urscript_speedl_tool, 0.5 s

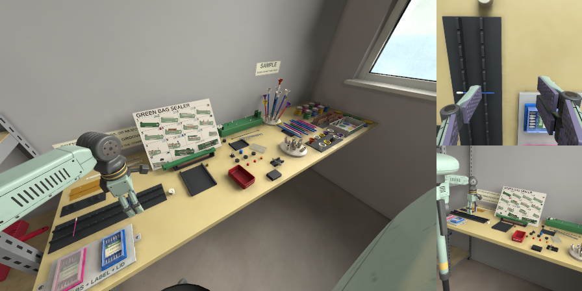R -300 467 297, 0 100 0, 52 0 -86, 72. Base. Camera 558, 0 59 80, 100 0 0

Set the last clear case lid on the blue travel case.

speedl(in_tool([0.000, 0.000, 0.000, 0.00, 0.00, 0.00]), a=5)
rq_move(102)
set_base([0.069, -0.168, 0.002])
